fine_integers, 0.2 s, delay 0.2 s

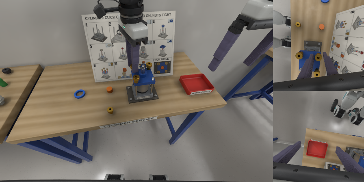R 455 -313 197, 0 0 -100, -21 98 0, 128. L 511 18 141, 0 0 -100, 91 41 0, 34. Base. Head 0 50. Camera 147 1 423, 64 1 -77, 1 -100 0
45507,-31263,19671,3294,-31208,-36,12800,51143,1803,14089,17022,26383,-13,3360,0,0,0,85,8780

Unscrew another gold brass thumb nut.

45504,-31263,19662,3293,-31206,-37,12800,51108,1683,14100,25732,18075,-8,3360,-5,0,4,79,8778
